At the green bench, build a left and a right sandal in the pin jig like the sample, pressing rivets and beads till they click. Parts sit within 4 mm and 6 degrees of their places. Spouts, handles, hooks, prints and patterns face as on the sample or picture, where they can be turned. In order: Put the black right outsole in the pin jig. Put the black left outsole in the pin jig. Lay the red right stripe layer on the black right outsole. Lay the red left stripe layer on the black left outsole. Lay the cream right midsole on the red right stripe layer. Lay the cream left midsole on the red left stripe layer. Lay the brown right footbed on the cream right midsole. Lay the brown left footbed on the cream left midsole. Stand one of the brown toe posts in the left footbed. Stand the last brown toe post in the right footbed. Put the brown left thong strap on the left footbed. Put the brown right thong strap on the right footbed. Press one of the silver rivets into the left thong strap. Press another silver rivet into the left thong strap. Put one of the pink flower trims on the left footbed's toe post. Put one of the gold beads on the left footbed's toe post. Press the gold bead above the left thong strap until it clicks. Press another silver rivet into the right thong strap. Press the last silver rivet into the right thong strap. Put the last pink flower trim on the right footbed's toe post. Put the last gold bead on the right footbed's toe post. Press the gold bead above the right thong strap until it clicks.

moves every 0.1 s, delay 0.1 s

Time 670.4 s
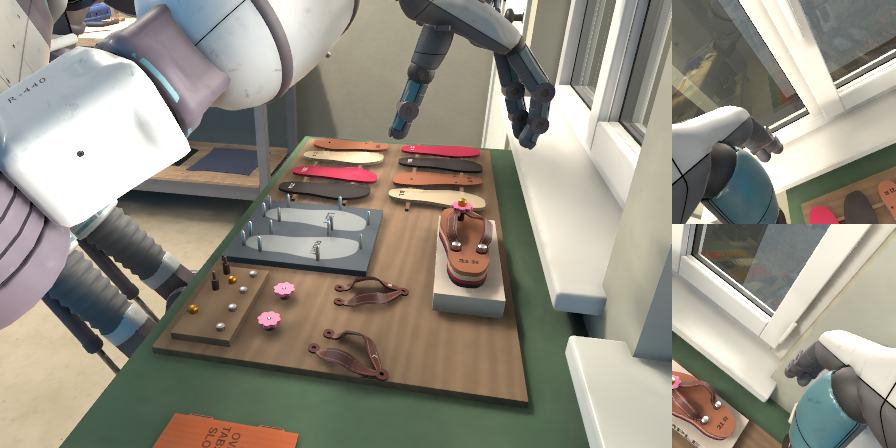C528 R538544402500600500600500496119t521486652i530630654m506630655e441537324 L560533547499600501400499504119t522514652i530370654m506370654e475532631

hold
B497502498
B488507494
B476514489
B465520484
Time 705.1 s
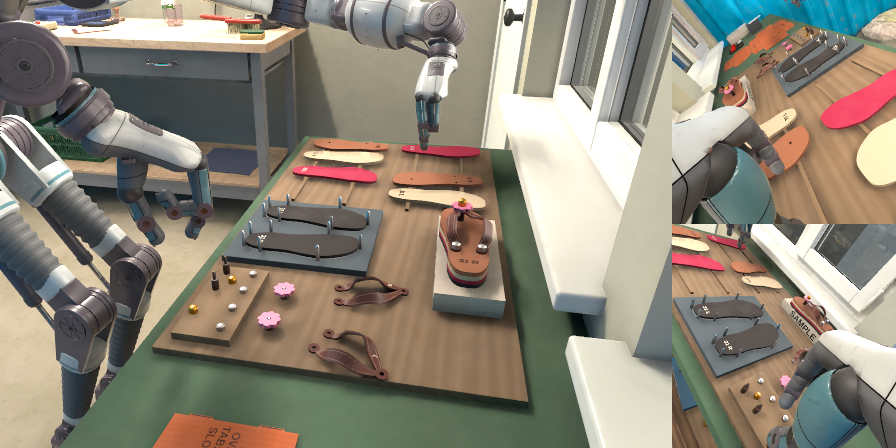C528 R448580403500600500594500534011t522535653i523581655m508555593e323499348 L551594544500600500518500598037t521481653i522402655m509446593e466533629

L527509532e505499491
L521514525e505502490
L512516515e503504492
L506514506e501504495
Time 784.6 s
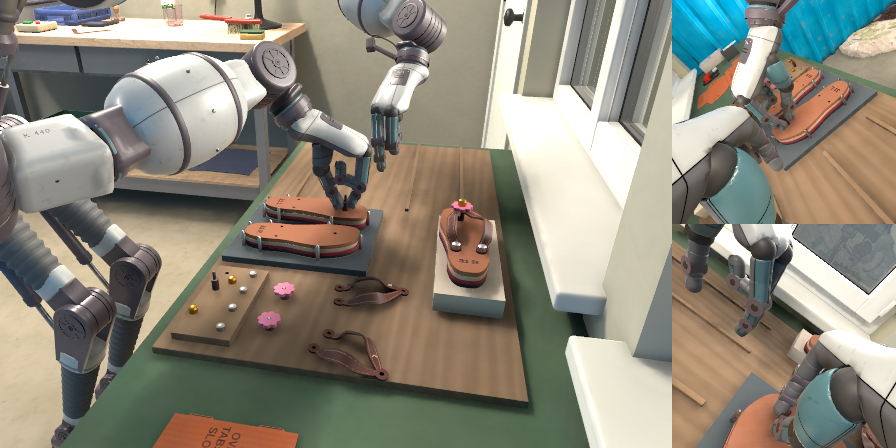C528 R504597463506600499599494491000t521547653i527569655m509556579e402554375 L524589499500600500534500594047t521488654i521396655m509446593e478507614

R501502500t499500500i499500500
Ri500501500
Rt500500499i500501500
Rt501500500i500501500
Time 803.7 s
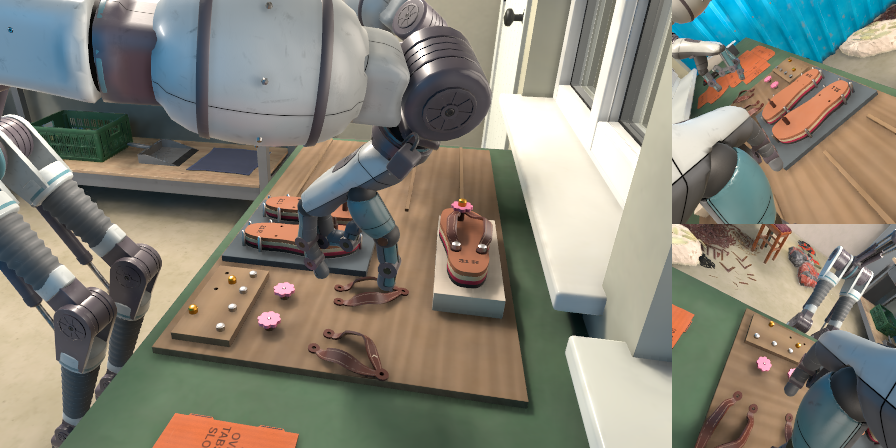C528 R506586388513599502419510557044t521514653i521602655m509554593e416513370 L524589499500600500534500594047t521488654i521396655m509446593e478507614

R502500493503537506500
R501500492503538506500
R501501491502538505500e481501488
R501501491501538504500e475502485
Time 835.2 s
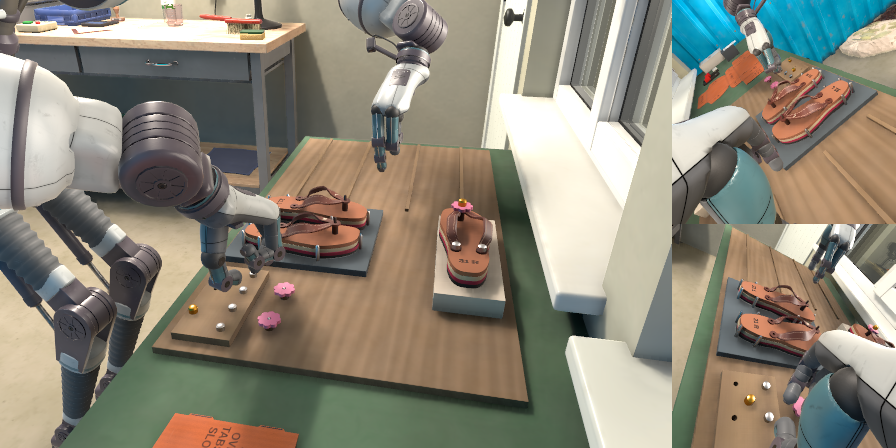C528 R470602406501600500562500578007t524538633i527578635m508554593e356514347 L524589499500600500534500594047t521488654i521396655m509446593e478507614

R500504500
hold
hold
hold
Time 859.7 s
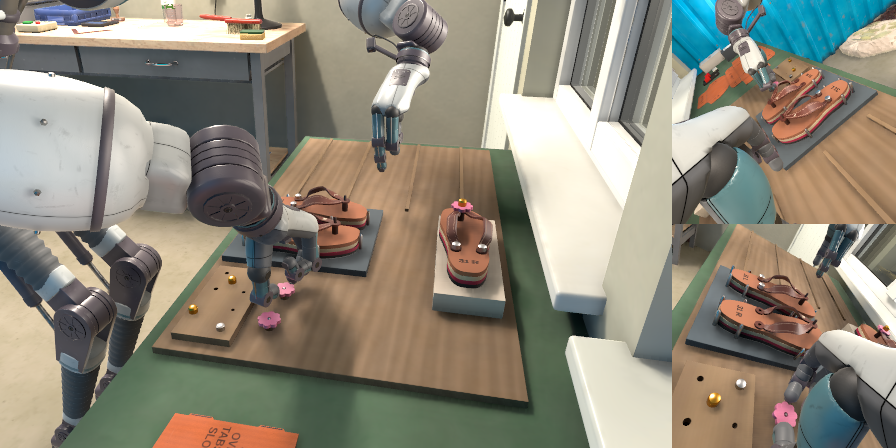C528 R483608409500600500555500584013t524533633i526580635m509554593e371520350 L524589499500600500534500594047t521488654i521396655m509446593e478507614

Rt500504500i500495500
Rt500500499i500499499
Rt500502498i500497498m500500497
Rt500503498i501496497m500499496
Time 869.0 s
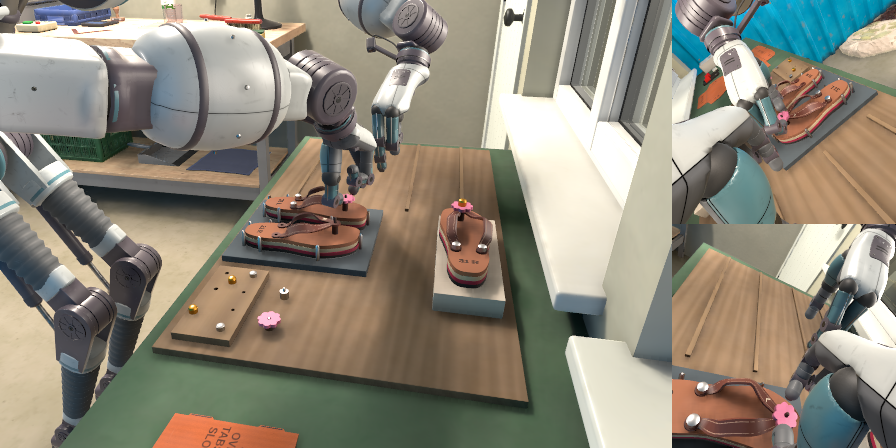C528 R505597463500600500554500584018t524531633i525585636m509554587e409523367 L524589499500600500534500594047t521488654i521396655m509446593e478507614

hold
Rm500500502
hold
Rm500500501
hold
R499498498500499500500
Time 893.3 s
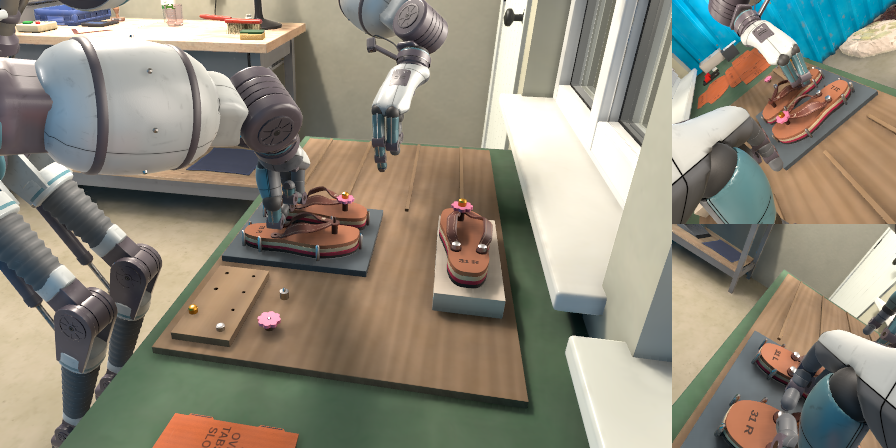C528 R479600447500600500525500597001t524541632i528570634m509555579e388522356 L524589499500600500534500594047t521488654i521396655m509446593e478507614

Rt500500501m500498509
Rm500500508
Rm499500506
R500496499
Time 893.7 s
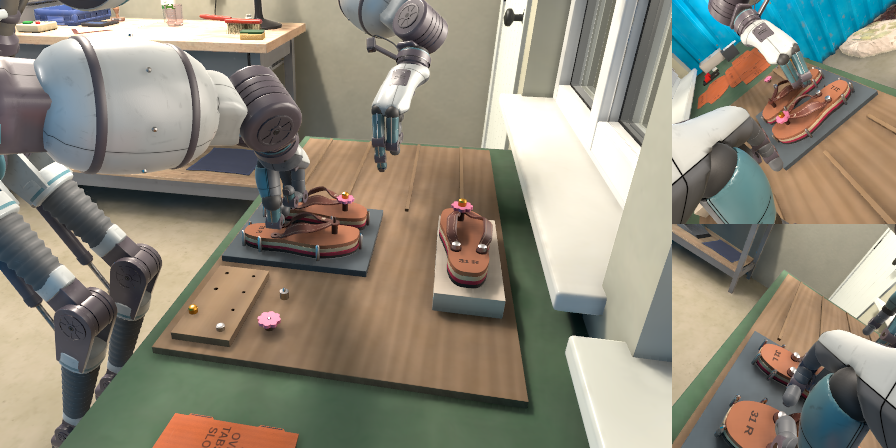C528 R479600447500600500525500597003t524540633i527575635m509554589e388522356 L524589499500600500534500594047t521488654i521396655m509446593e478507614

R499490498
R498485491m500501501
R496483479
R494485466t500497500i499503500
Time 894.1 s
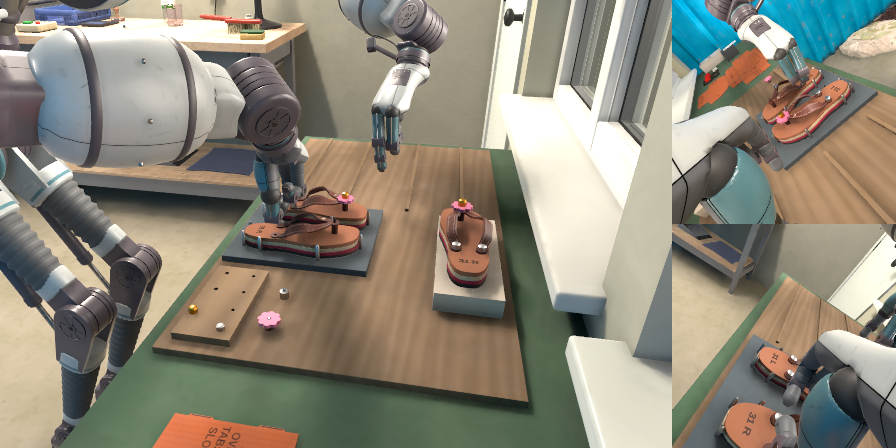C528 R478596446500600500525500597003t524541633i527575635m508554592e387521355 L524589499500600500534500594047t521488654i521396655m509446593e478507614

R491490457e473488490
R489496452t500498500
R489499450i500501500
R490500450
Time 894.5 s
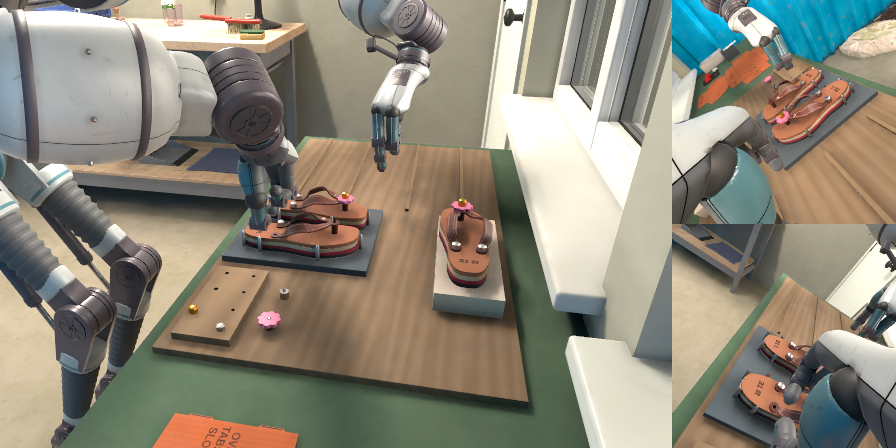C528 R475592427500600500525500597007t524538633i526578635m508555593e373516350 L524589499500600500534500594047t521488654i521396655m509446593e478507614

R490500450
R490500450
R489501450
R489504452
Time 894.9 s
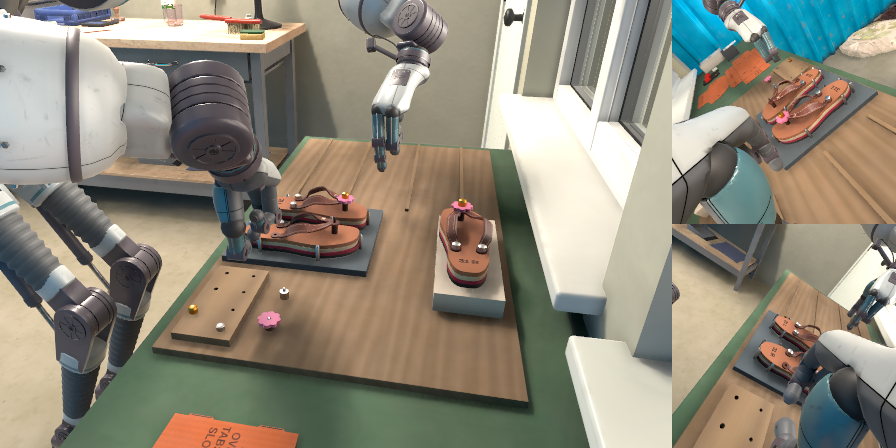C528 R471591408500600500525500597007t524538633i526578635m508555593e365515348 L524589499500600500534500594047t521488654i521396655m509446593e478507614

R491508456e488495498
R493514464
R496519474
R497521485
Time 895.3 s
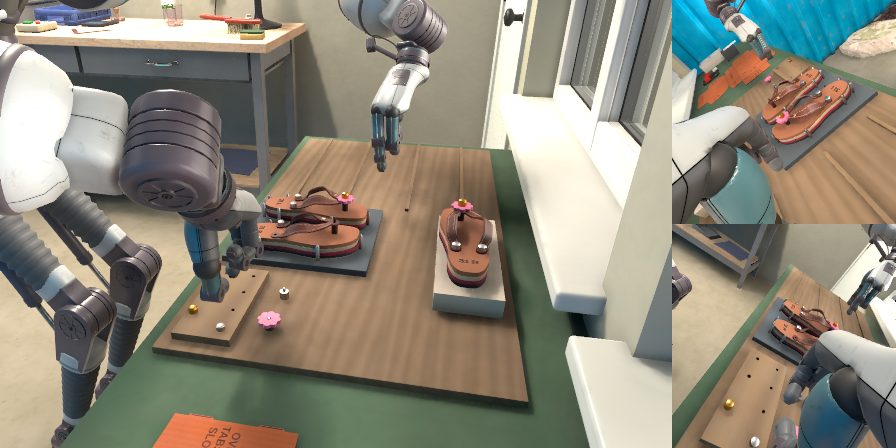C528 R468595390500600500525500597007t524538633i526578635m508555593e359514347 L524589499500600500534500594047t521488654i521396655m509446593e478507614

R498519493
R499513498
hold
hold
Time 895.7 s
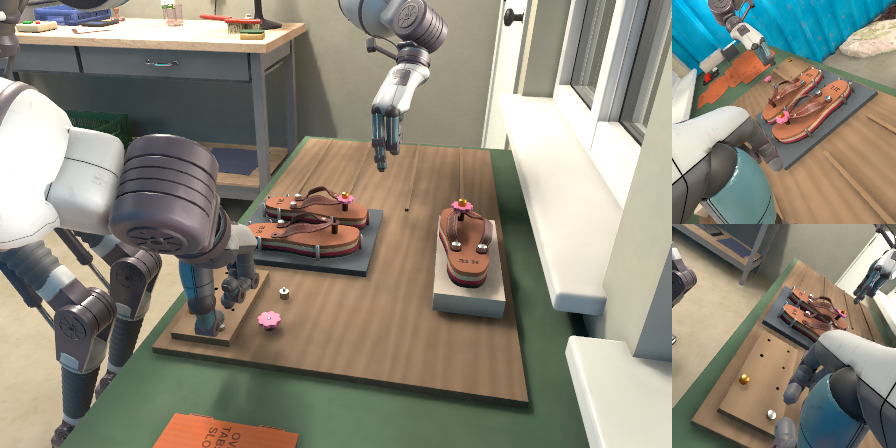C528 R467602385500600500525500597007t524538633i526578635m508555593e359516348 L524589499500600500534500594047t521488654i521396655m509446593e478507614

hold
R498505503
R495511505
R495514504
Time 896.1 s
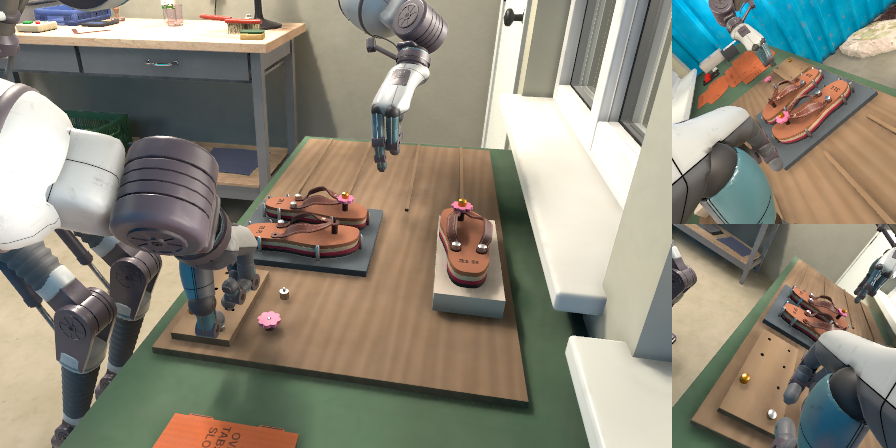C528 R466603386500600500525500597007t524538633i526578635m508555593e359516348 L524589499500600500534500594047t521488654i521396655m509446593e478507614

R497513502
R500508501
hold
hold
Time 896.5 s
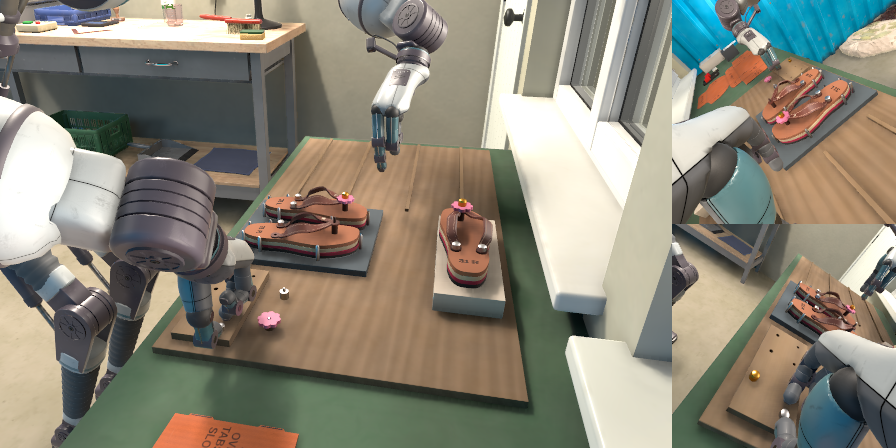C528 R465608387500600500525500597007t524538633i526578635m508555593e359517348 L524589499500600500534500594047t521488654i521396655m509446593e478507614

Rt500502500i500498500
Rt500505500i500495500
Rt500505500
Rt500504500i500495500
Rt500503500i500495500
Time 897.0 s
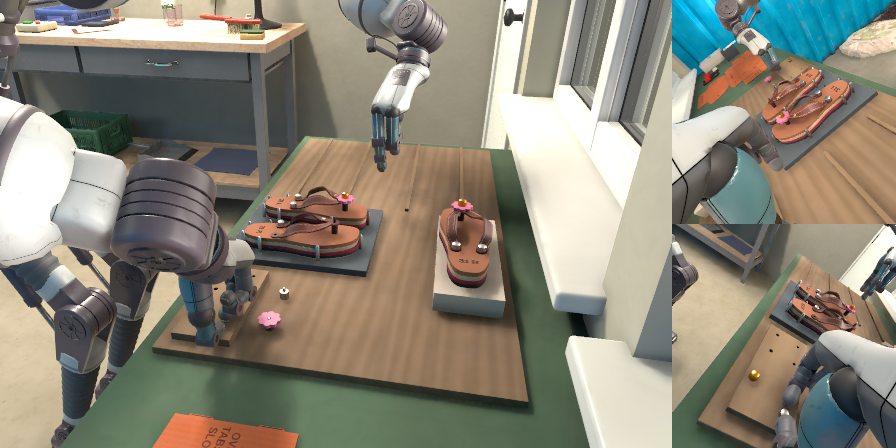C528 R465608387500600500525500597002t524542633i527574635m508555593e359517348 L524589499500600500534500594047t521488654i521396655m509446593e478507614

Rt500503500i500495500
Rt500503500i500495500
Rt500500499i500499499
Rt501502498i501498498m500500499
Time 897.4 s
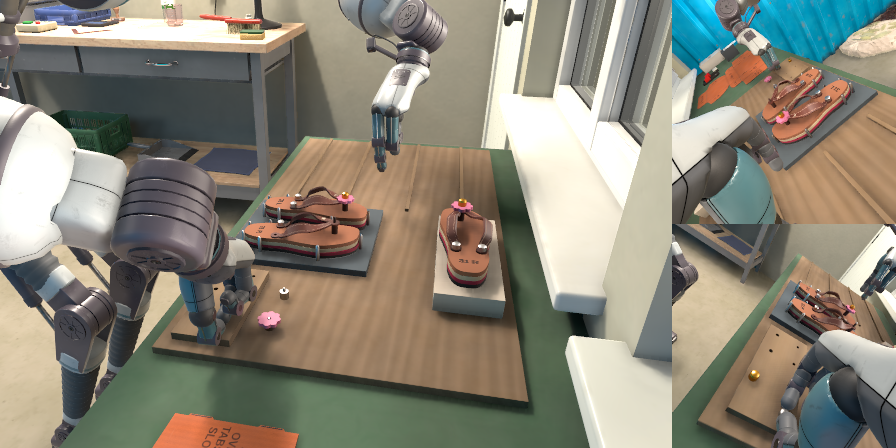C528 R465608387500600500525500597000t524545634i527570636m508555593e359517348 L524589499500600500534500594047t521488654i521396655m509446593e478507614

Ri501497498m500500496
Rt501504498
Ri500496498m500500496
Rt501505498m500500496
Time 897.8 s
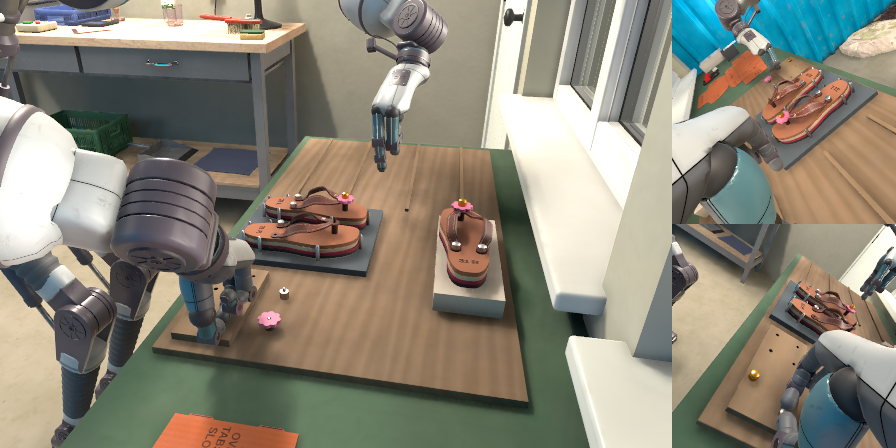C528 R465608387500600500525500597000t524544633i528570635m508555589e359517348 L524589499500600500534500594047t521488654i521396655m509446593e478507614

Ri501495498m500500496
Ri501496498m500500496
Rt500502499i500498499m500500496
R500495500
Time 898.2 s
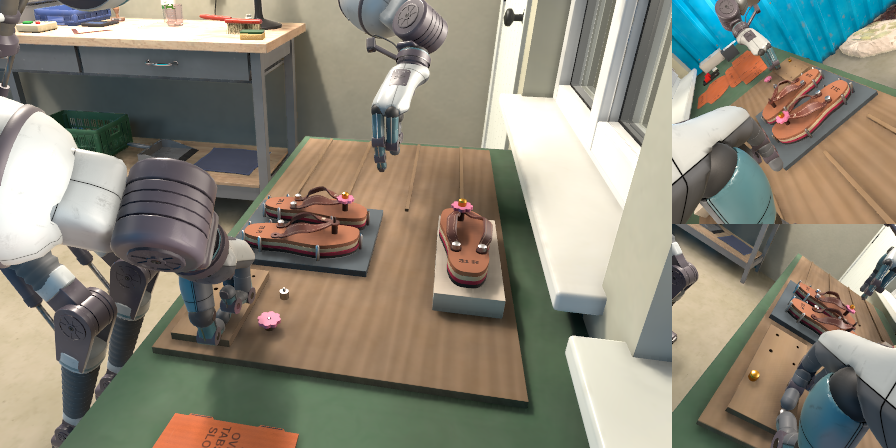C528 R465608387500600500525500597000t524545633i527569635m508555585e359517348 L524589499500600500534500594047t521488654i521396655m509446593e478507614

R500488500m500500499
R500479500m500500501
R501473503500499500500
R504469514500496500500
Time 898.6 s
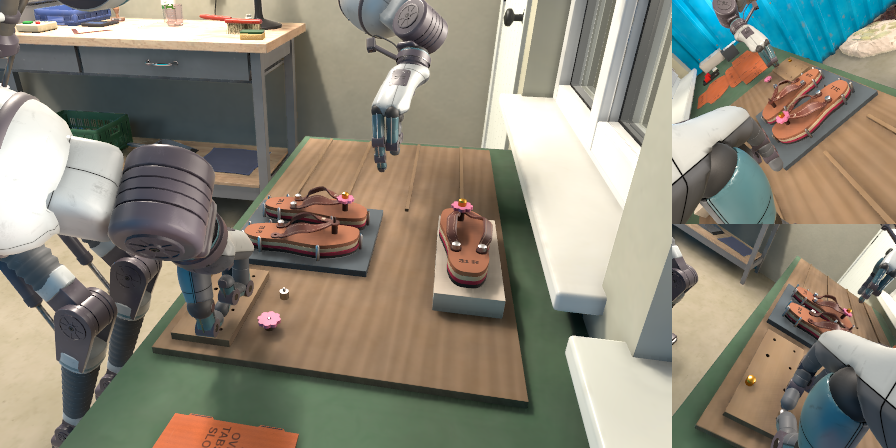C528 R465602387500600500525500597000t524544633i527569635m508555583e358515347 L524589499500600500534500594047t521488654i521396655m509446593e478507614

R507471528500492500500
R512481541500489500500t500503499e525499503
R515493550500487501500m500500501
R516500554500486501500
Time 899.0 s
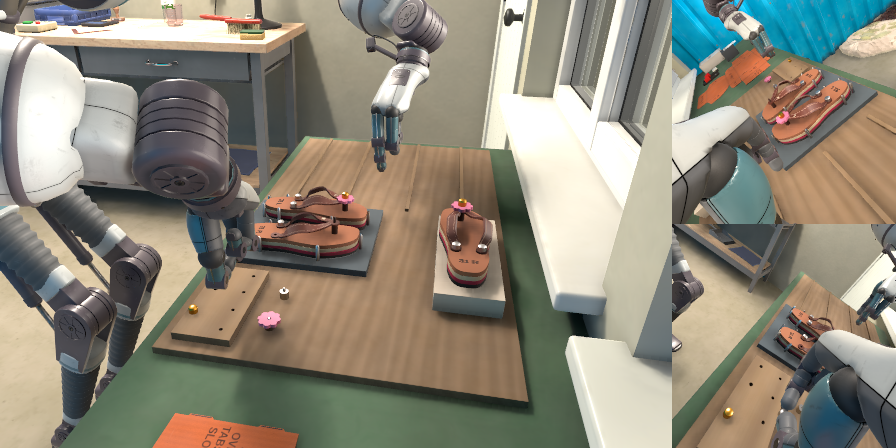C528 R468592397501600499515500599000t524544633i527570635m508555583e362514348 L524589499500600500534500594047t521488654i521396655m509446593e478507614

R515502555500486501500
R514500554500486500500
R514500553501486500500e542507513
R513501549501487500500
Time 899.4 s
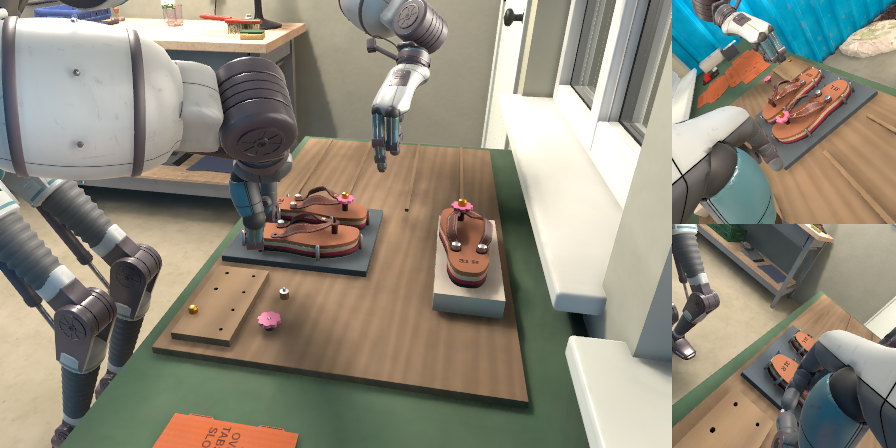C528 R474592423500600499492501600000t524545633i527570635m508555584e384519354 L524589499500600500534500594047t521488654i521396655m509446593e478507614

R512503542500489500500
R508507529500493500500
R504509516501496500500
R501506506
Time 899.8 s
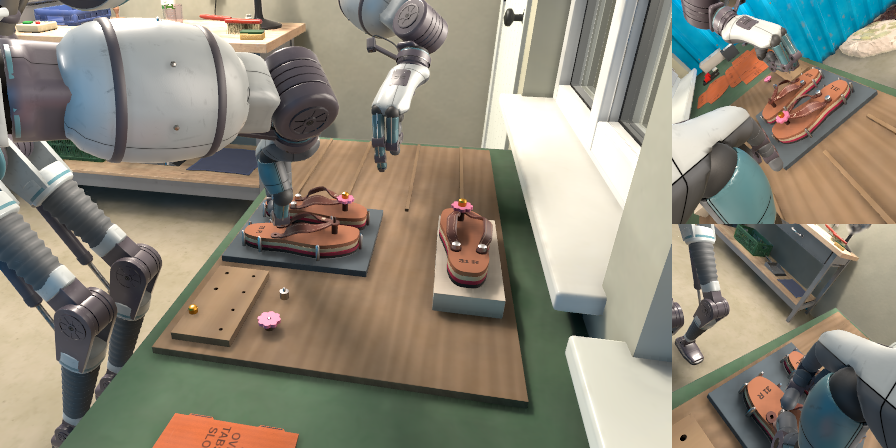C528 R478594438500600499479501598000t524545633i527570635m508555584e394521358 L524590499500600500534500594047t521488654i521396655m509446593e478507614

hold
hold
R500500500499500500500
hold
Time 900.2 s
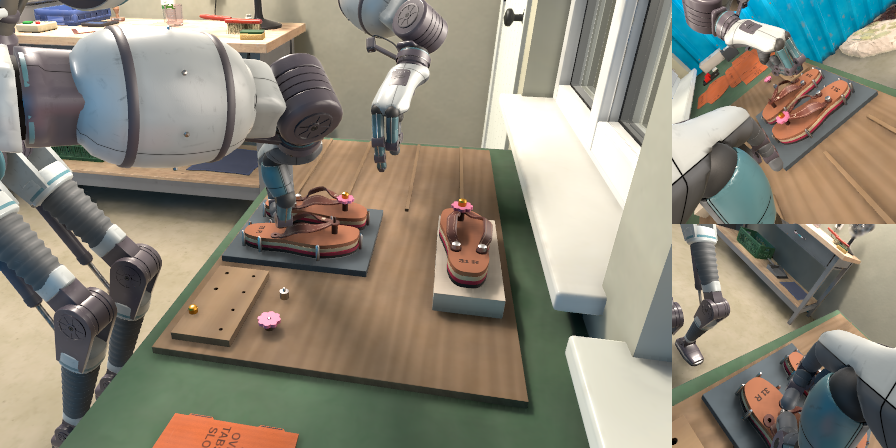C528 R478595439500600500478500598000t524545633i527570635m508555584e395522359 L524589499500600500534500594047t521488654i521396655m509446593e478507614

hold
hold
R499502500
R498504499
R497505499
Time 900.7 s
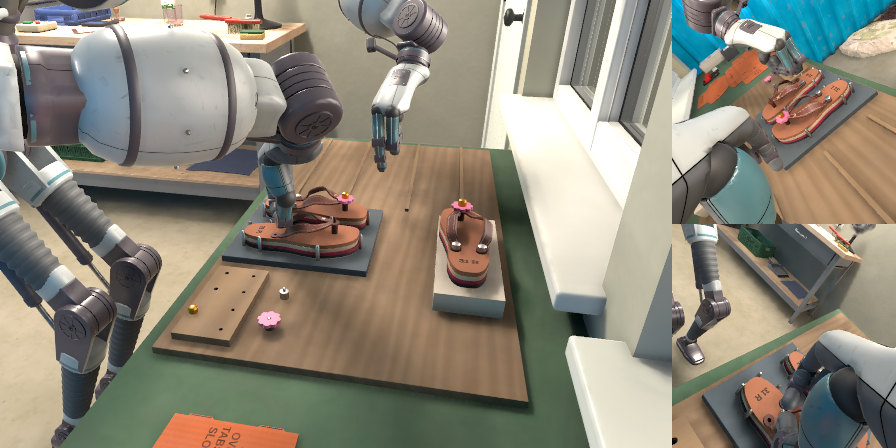C528 R478595439500600499478501597000t524545633i527570635m508555584e395522359 L524589499500600500534500594047t521488654i521396655m509446593e478507614

R497505499
R497505499
R498505499
R499505500
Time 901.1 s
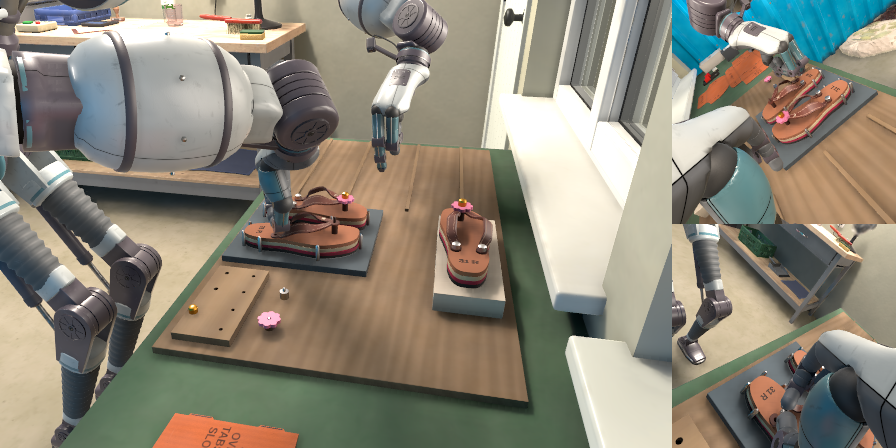C528 R477598439500600499478501597000t524545633i527570635m508555584e394523359 L524589499500600500534500594047t521488654i521396655m509446593e478507614

R500505500
R500504500
R500504500
R500504500
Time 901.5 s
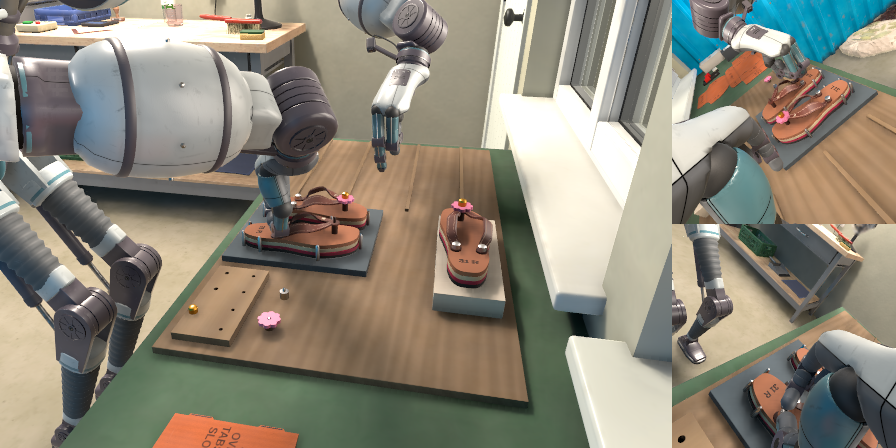C528 R477600439500600499478501597000t524545633i527570635m508555584e394524359 L524589499500600500534500594047t521488654i521396655m509446593e478507614

R500505500
hold
hold
R500500500i501496499m500500498
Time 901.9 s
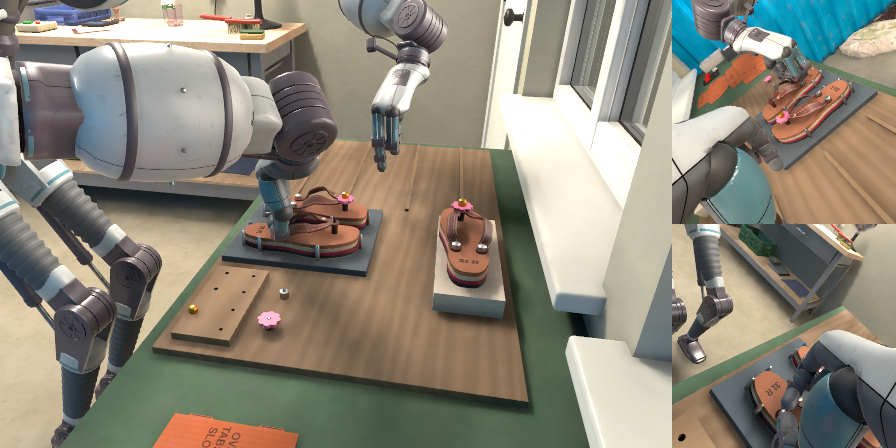C528 R477601439500600499478501598000t524545633i527570635m508555584e394524359 L524589499500600500534500594047t521488654i521396655m509446593e478507614

Rt501503499
Rm500500497
hold
hold
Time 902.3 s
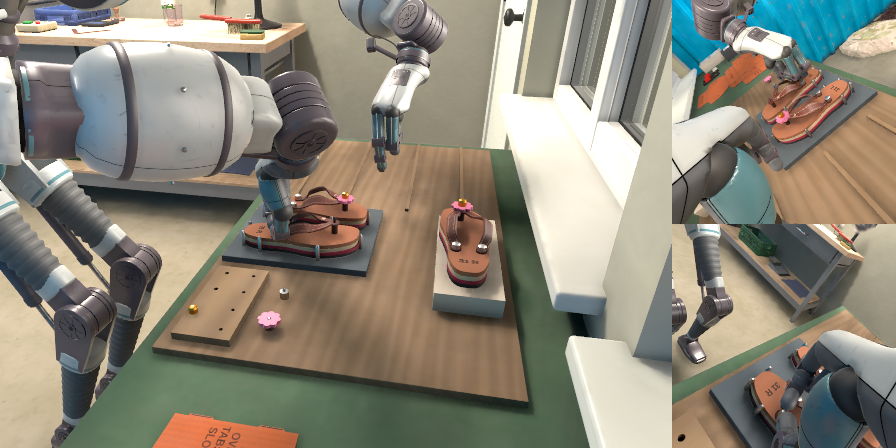C528 R477601439500600499478501597000t524545633i528569636m508555581e395524359 L524589499500600500534500594047t521488654i521396655m509446593e478507614

hold
R500504500t501505498i500496498
R500507500501500499500t502509496i501492496m500500501
R500510499t502514493i502488493
R500512499t503517492i503485492m500501499
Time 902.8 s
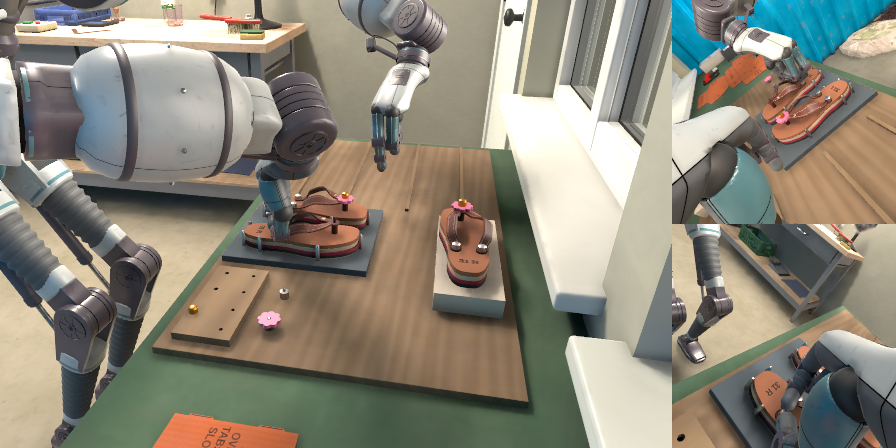C528 R477601439501600500478500598000t524544633i527570635m508555581e394525359 L524589499500600500534500594047t521488654i521396655m509446593e478507614

R500515499
R500518499t502516492m500501498
hold
hold
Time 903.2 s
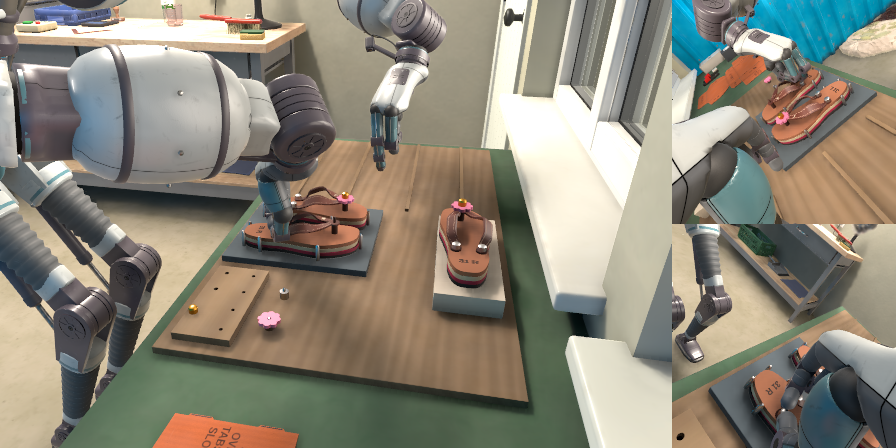C528 R477601439501600500478500598000t524544632i528570634m508556580e394525359 L523589499501600500534500594047t521488654i521396655m509446593e478507614

hold
R499509499t501509497i501492497
R499502499t500500501i500499500
R500498499t500499500i500501500
